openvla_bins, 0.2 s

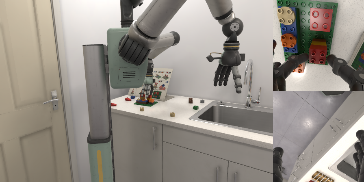R 388 -23 846, 3 98 22, -7 -21 97, 126, tips 0 -75 145, 23 74 147, 0 74 147, -23 74 147. L 108 27 1681, 2 99 17, 53 -15 83, 32, tips 0 24 144, 23 -80 144, 0 -25 146, -23 -78 145. Base. Camera 468, -3 -98 -22

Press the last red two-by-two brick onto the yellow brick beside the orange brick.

128 128 128 128 128 128 255 128 128 128 128 128 128 128 128 128 128 128 128 142 117 124 128 133 129 99 128 133 128 128 120 123 128 124 128 128 119 123 128 128 128
